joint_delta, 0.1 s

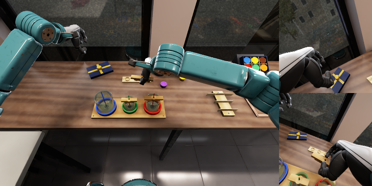R joints 75 25 -76 108 37 -81 95, 518 -10 1011, 4 35 -94, 99 -16 -1, 8, tips 18 30 106, 18 63 108, 6 45 63. L joints 60 37 -37 91 38 -67 43, 654 240 1078, 28 -23 -93, -96 -11 -26, 19, tips 17 -23 106, 17 -71 108, 6 -44 74. Torso joints 343. Base. Head 0 51. Camera 132 0 1393, 63 0 -78, 0 -100 0

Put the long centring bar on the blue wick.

R506423484468488490513492t500504497i501495497m500500500 L498500500499500502500500t500500500i500500500m500500500 B500500500
